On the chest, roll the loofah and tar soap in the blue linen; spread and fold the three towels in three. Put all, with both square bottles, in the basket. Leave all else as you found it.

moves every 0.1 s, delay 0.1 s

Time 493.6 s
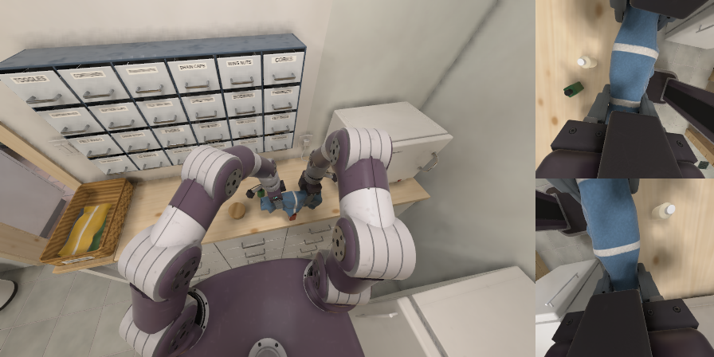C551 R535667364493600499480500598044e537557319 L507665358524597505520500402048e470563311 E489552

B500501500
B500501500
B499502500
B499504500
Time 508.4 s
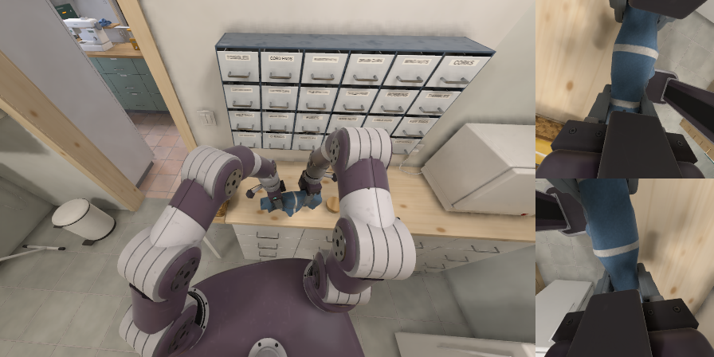C551 R535667364493600499480500598044e538557318 L507665359524597505520500402046e470563310 E489552

B502504512
B502503510
B501502508
B501501506
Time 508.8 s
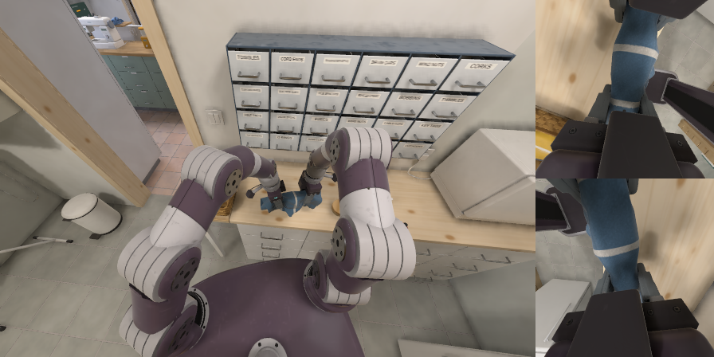C551 R535667364493600499480500598044e537557318 L507665358524597505520500402046e470563310 E489552

hold
B501501501
B501501502
B501501505
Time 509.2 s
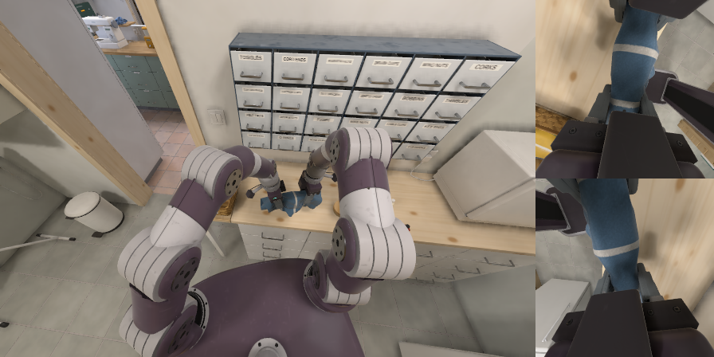C551 R535667364493600499480500598044e537557318 L507665358524597505520500402046e469563310 E489552

B501502508
B502503510
B502503512
B503504514
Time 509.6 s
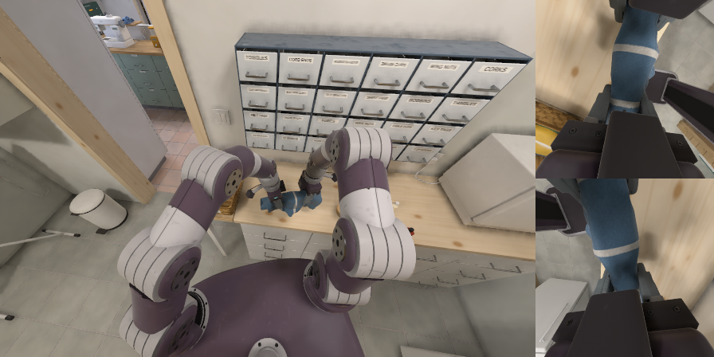C551 R535667364493600499480500598044e537557318 L507665359524597505520500402046e470563311 E489552

B503504515
B503504516
B503504517
B503505517
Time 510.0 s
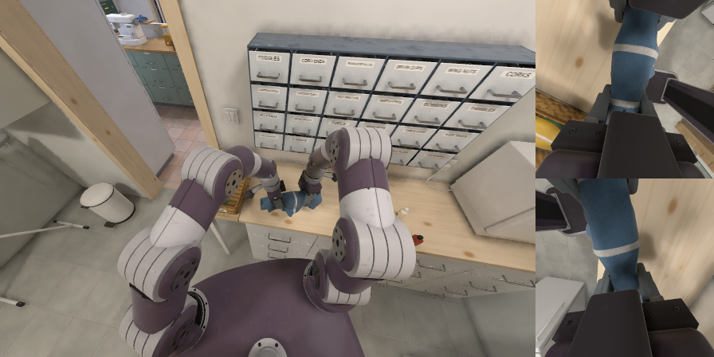C551 R535667364493600499480500598044e538557318 L507665358524597505520500402046e470563310 E489552

B503505516
B503504515
B503503514
B503503512
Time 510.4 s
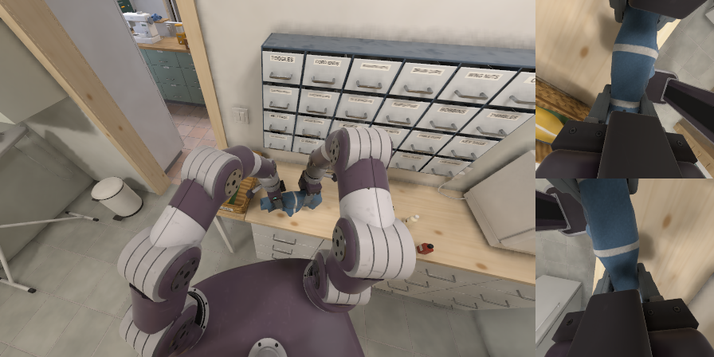C551 R535667364493600499480500598044e537557319 L507665358524597505520500402046e470563310 E489552

B502503510
B502502508
B501501505
hold
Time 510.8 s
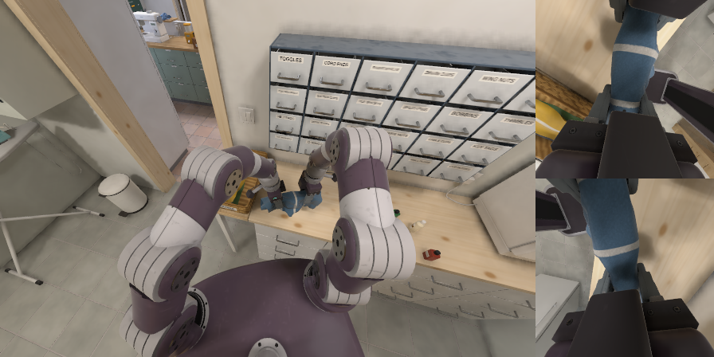C551 R535667364493600499480500598044e538557318 L507665358524597505520500402046e470563310 E489552

B500501501
B501501503
B501501505
B502502508
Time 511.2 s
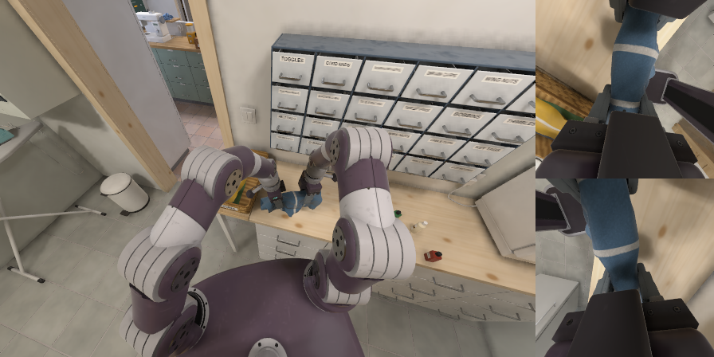C551 R535667364493600499480500598044e537557319 L507665359524597505520500402046e469563311 E489552

B502503510
B502503512
B503504514
B503504516
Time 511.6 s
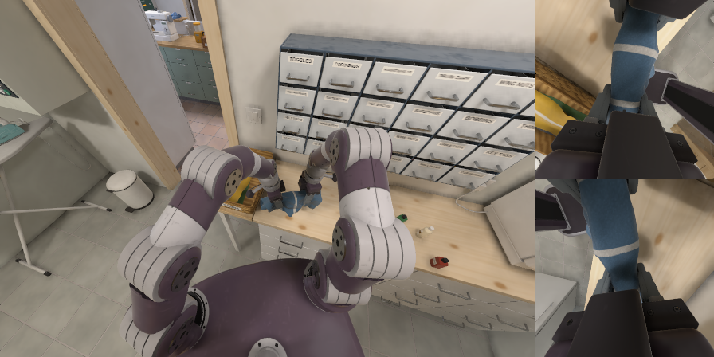C551 R535667364493600499480500598044e537557319 L507665359524597505520500402046e469563311 E489552

B503504516
B504504516
B504505517
B503505517
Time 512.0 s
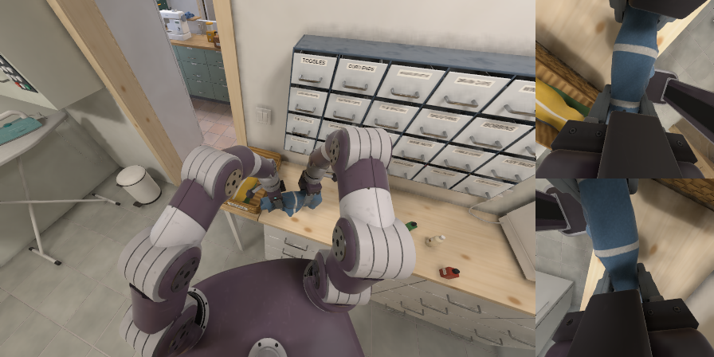C551 R535667364493600499480500598044e537557319 L507665358524597505520500402046e469563310 E489552

B503504515
B503504514
B502503512
B502503510
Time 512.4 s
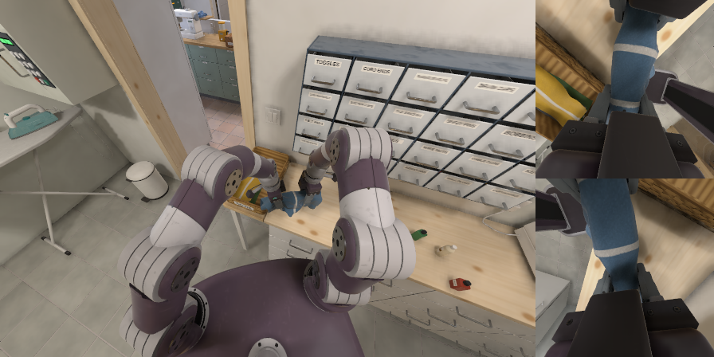C551 R535667364493600499480500598044e537557318 L507665358524597505520500402046e470563310 E489552

B502502508
B501501506
hold
B500501502
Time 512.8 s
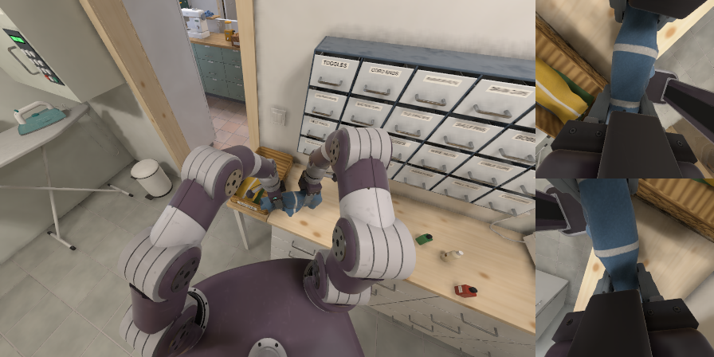C551 R535667364493600499480500598043e537557318 L507665358524597505520500402046e470563310 E489552

B501501503
B501501505
B502502507
B502503510
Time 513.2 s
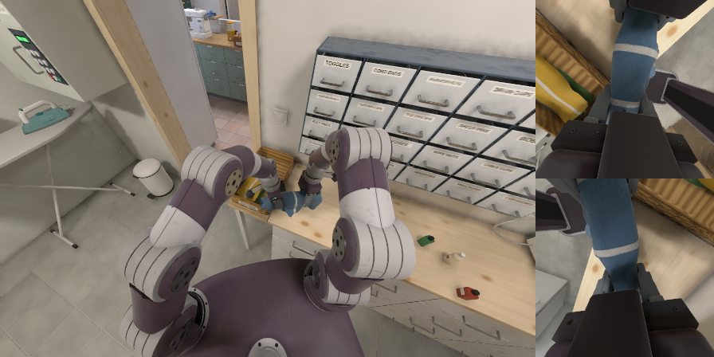C551 R535667364493600499480500598043e537557319 L507665359524597505520500402046e469563311 E489552

B502503512
B503504514
B503504515
B503504515
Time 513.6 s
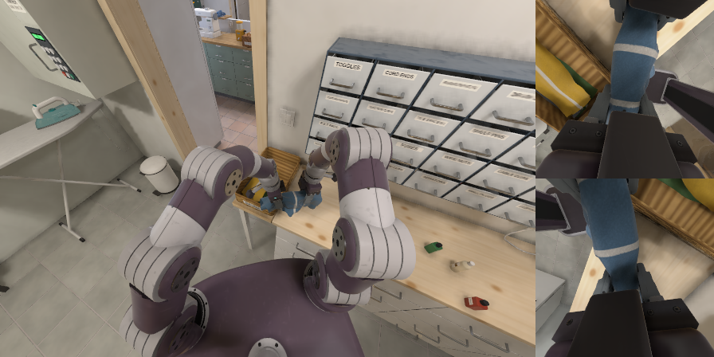C551 R535667364493600499480500598043e537557319 L507665358524597505520500402046e470563310 E489552

B503504516
B503504517
B503504516
B503504515
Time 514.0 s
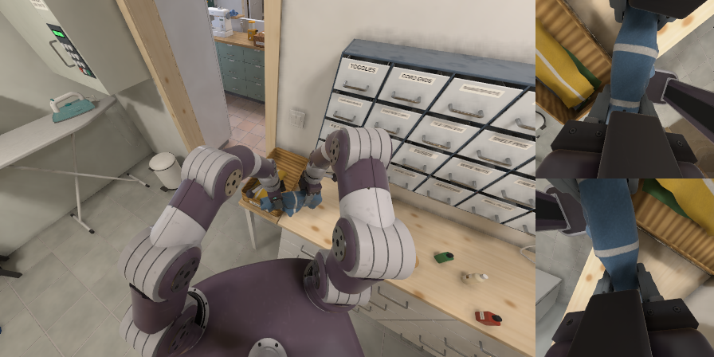C551 R535667364493600499480500598043e538557318 L507665358524597505520500402046e470563310 E489552

B503504514
B503504512
B502503510
B502502508
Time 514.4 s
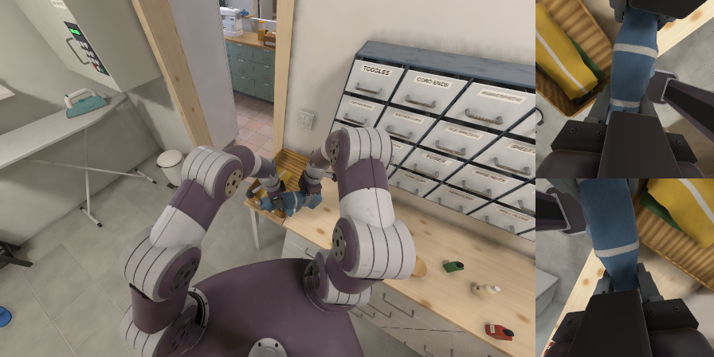C551 R535667364493600499480500598043e538557318 L507665358524597505520500402046e470563310 E489552

B501501506
hold
B500501502
B501502505
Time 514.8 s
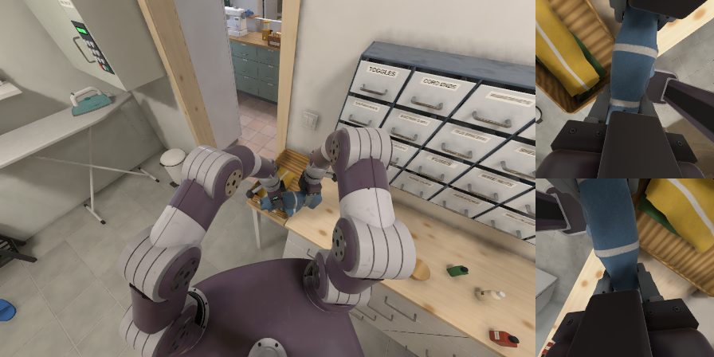C551 R535667364493600499480500598043e537557318 L507665358524597505520500402046e469563310 E489552

B502502509
B503503512
B503504513
B503504512
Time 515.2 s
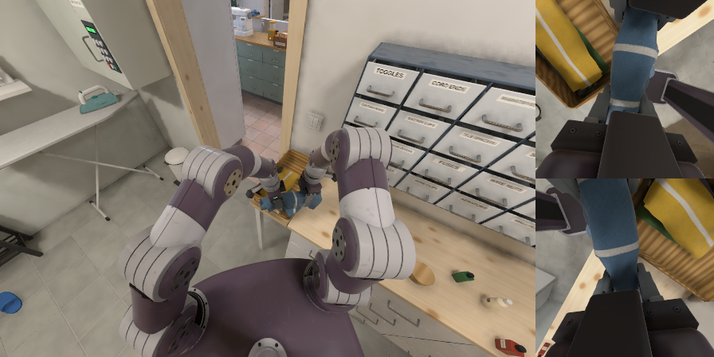C551 R535667364493600499480500598043e537557318 L507665358524597505520500402046e469563310 E489552

B502502510
hold
hold
hold
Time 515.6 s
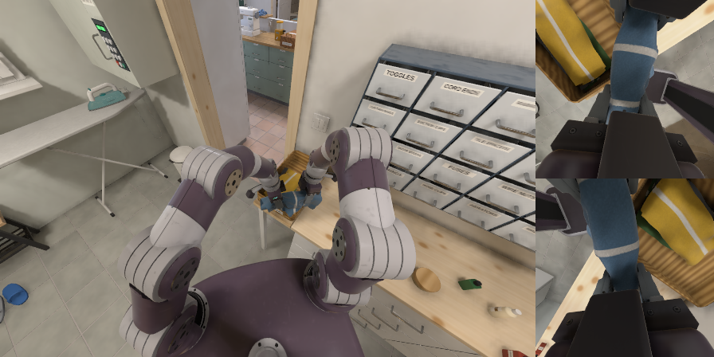C551 R535667364493600499480500598043e537557318 L507665358524597505520500402046e470563310 E489552

hold
hold
hold
hold
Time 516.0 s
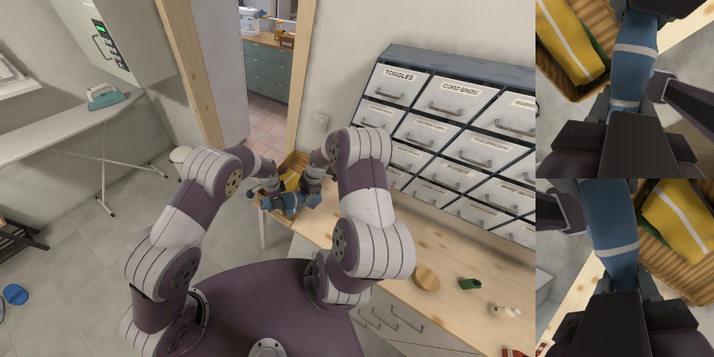C551 R535667364493600499480500598043e537557319 L507665358524597505520500402046e470563310 E489552

hold
hold
hold
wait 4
R499499504500498500500 L499499502500498500500
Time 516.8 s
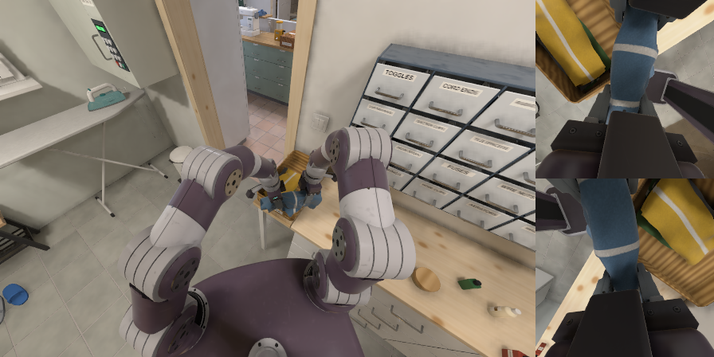C551 R535667364493600499480500598043e537557319 L507665358524597505520500402046e470563310 E489552

R498499510501496500500 L499499506501496500500
R497499518502493500500 L499499512502493500500
R497499525502490501500 L499500516502490500500
R496500528502489501500 L499501517502489501500
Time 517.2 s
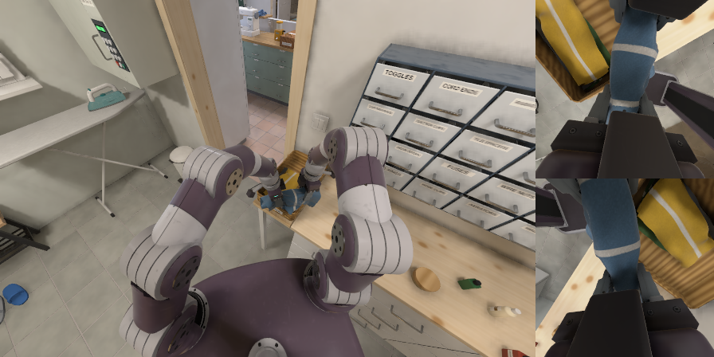C551 R534667369493600500474499597043e537559322 L507665362523597508526501403046e470564312 E489552

R496500529503489501500 L499501518503489501500
R496501528504489501497 L500501518503489501500
R495501527504489501500 L500500518503489501500
R495501527503489502500 L499501517503489502497
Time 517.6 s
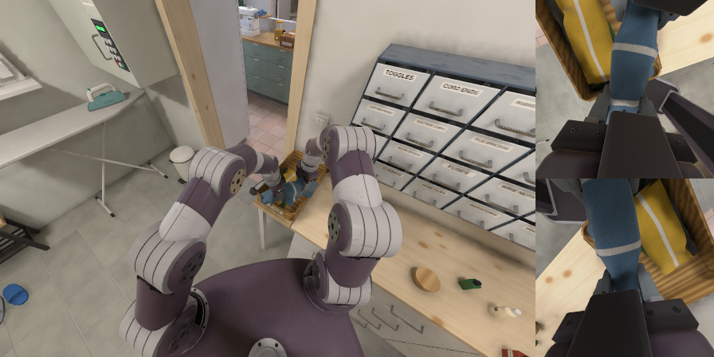C551 R533668382492600501458495591044e537564329 L507666370520597514542505409046e471566314 E489552

R495501527503489502500 L500502517504489502500
R495503527504490502500 L501504517504489502500
R494504527504489502500 L500505517503489502500
R494506526504489502500 L500506517503489502500
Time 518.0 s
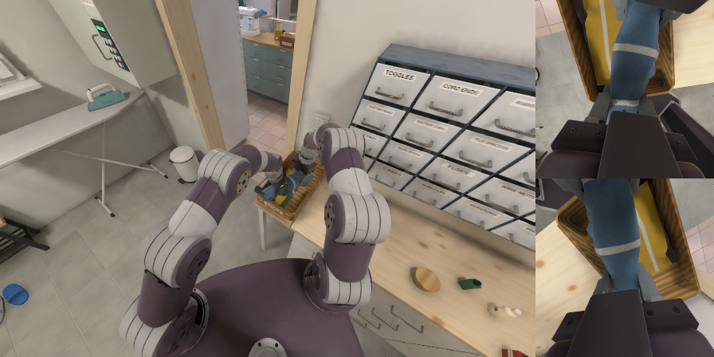C551 R531669394489599503444491582044e537570336 L507667378514597521556510418046e473571316 E489552

R494508526504490502500 L500508517504489502500
R493510525504490503500 L501511517504490503500
R493511525504489504500 L501512517504490503500
R493513525504489504500 L501513517504490503497
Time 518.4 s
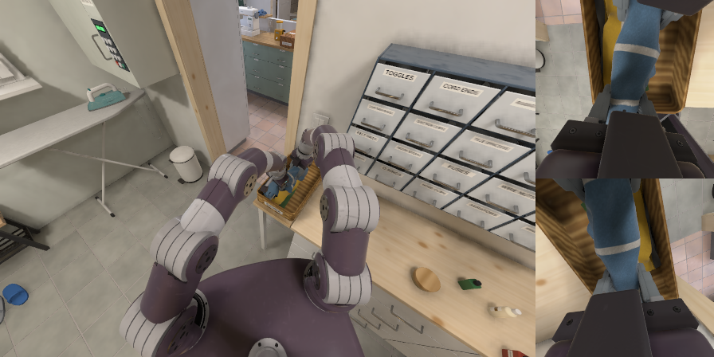C551 R528674407484598506430484569043e537583345 L507672387505596528570516430046e477580320 E489552

R493513523504490503500e501527517 L500514516503490503500
R495510517503493502500e501521513 L500511511503492503500
R496506510502496502500e501514508 L500506506502495502500
R498502503e501508504 L500502501
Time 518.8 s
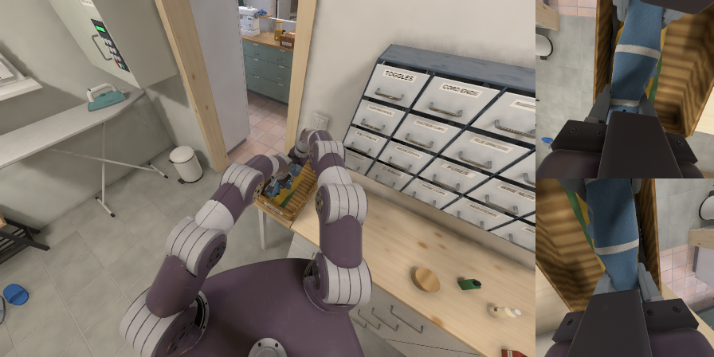C551 R525680416479597507422479559044e537592350 L508678393497595532578522441046e480589322 E489552

R499499500e501503501 L499499499501500500500
R499499499501500500500e500503501 L499499498
Re500502500
hold
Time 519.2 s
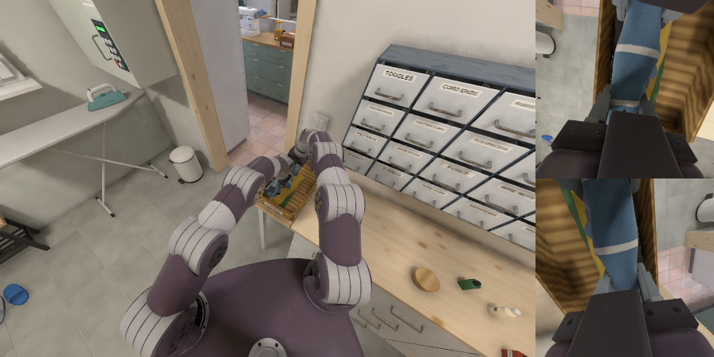C551 R525680417478597508422477558044e537593351 L508678394497594533578523442046e480590323 E489552

hold
hold
R499498498
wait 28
R500503499 L500503499
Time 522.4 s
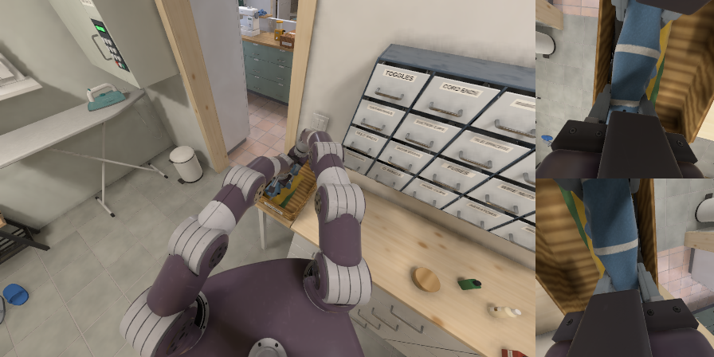C551 R525680417478597508422477558044e537592350 L508678394497595533578523442046e480590323 E489552

R502508498501500501500 L501508498501500501500
R505514497 L504515497
R508518495 L507519495
R510517492 L510518492
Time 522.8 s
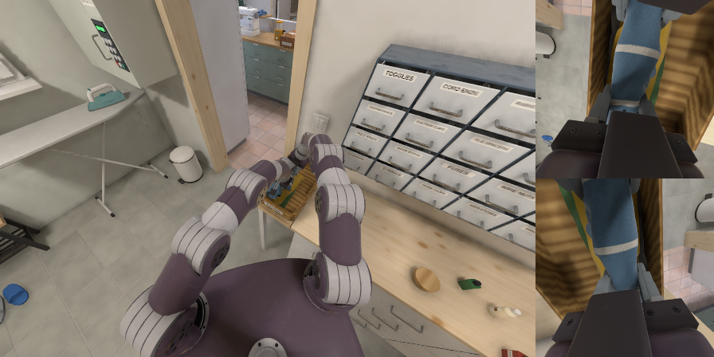C551 R527687416477597508422476558044e539596351 L510685394496594533578524442046e482595323 E489552

R513514490499500499500 L513514489499500498500
R516511486498500497500 L516512486498500497500
R519511484497500495500 L518511485497500495497
R521510483495500493500 L520510483495500493497
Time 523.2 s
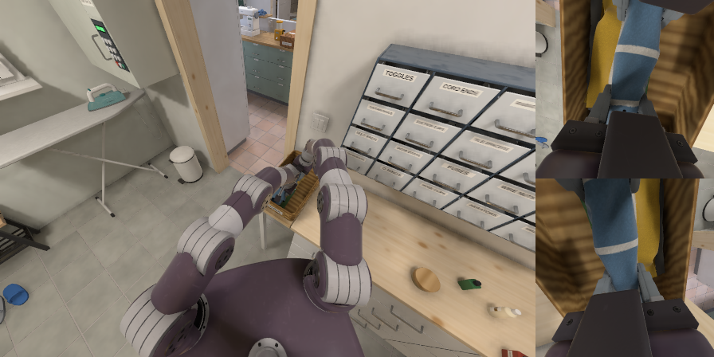C551 R533692412479598507421479558043e541597350 L516691389498595531579520442045e485598322 E489552

R521509483494500491500 L521509483494500492500
R518509485493500490500 L518510485494500491500
R515510487492500490500 L515510487493500489500
R511511490493500490500 L511511490493500489500
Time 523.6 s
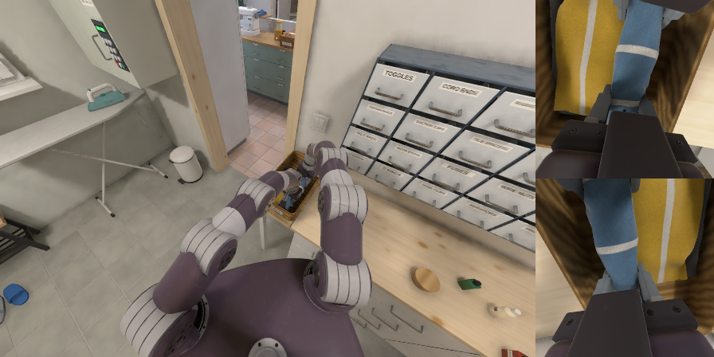C551 R542697406492600497420495559043e542599351 L525696383510597522580505441045e486602322 E489552

R507512493493500490500 L507512493493500490500
R503510496495500492500 L503509496495500492500
R501506497497500495497 L501506498497500495500
R501502497 L500503498
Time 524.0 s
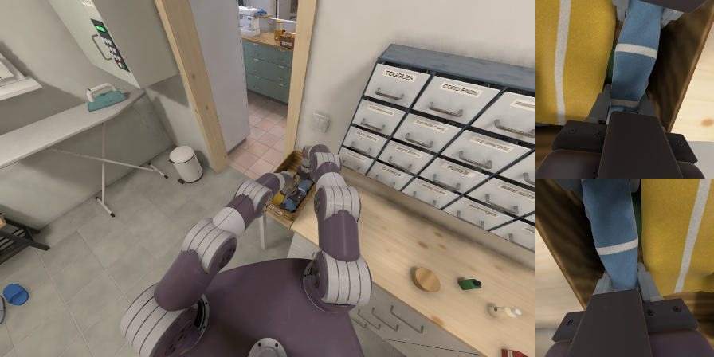C551 R545702404504599488420511559043e540605353 L528701381523596514580490441046e485606323 E489552

R500500497500500499497 L499501498499500499500
hold
R499500499
hold
